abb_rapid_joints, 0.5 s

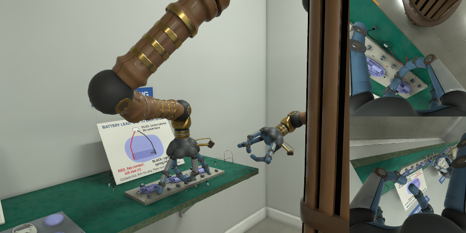R joints -32 -41 38 111 83 -60 -85, 387 -247 941, 44 71 -54, 29 46 84, 12, tips 0 -16 163, 146 0 158, 0 16 163, -146 0 158. L joints 60 52 -125 115 41 -79 71, 435 130 907, 0 -4 -100, -100 0 0, 0, tips 0 7 165, 129 0 170, 0 -8 165, -129 0 170. Torso joints 600. Base. Camera -320 846 1302, 74 -66 -13, -67 -74 -4
T_ROB_R: MoveAbsJ [-32.3,-41.2,37.8,111.4,83.1,-59.6,-85.0], vmax, fine, tool0;
T_ROB_R: g_MoveTo 11.6;
T_ROB_R: Set_thumb [0.0,-15.5,162.6];
T_ROB_R: Set_index [145.7,0.0,157.9];
T_ROB_R: Set_middle [0.0,15.7,163.0];
T_ROB_R: Set_ring [-145.7,0.0,157.9];
T_ROB_L: MoveAbsJ [60.3,51.6,-124.9,114.9,41.2,-79.4,70.9], vmax, fine, tool0;
T_ROB_L: g_MoveTo 0.0;
T_ROB_L: Set_thumb [0.0,6.7,164.6];
T_ROB_L: Set_index [129.2,0.0,169.9];
T_ROB_L: Set_middle [0.3,-7.9,164.5];
T_ROB_L: Set_ring [-129.1,0.0,170.4];
Set_torso [599.7];
Set_base [0.0,0.0,0.0];

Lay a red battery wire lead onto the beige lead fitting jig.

T_ROB_R: MoveAbsJ [-32.4,-41.1,37.8,111.3,83.1,-59.6,-85.0], vmax, fine, tool0;
T_ROB_R: g_MoveTo 11.5;
T_ROB_R: Set_thumb [0.0,-15.9,162.7];
T_ROB_R: Set_index [145.5,0.0,157.7];
T_ROB_R: Set_middle [0.0,15.8,162.8];
T_ROB_R: Set_ring [-145.5,0.0,157.7];
T_ROB_L: MoveAbsJ [64.1,51.7,-126.3,114.3,43.1,-73.0,67.0], vmax, fine, tool0;
T_ROB_L: g_MoveTo 0.2;
T_ROB_L: Set_thumb [0.0,2.3,161.1];
T_ROB_L: Set_index [129.8,0.0,169.9];
T_ROB_L: Set_middle [0.2,-2.0,160.2];
T_ROB_L: Set_ring [-129.0,0.0,170.4];
Set_base [0.1,0.0,0.0];
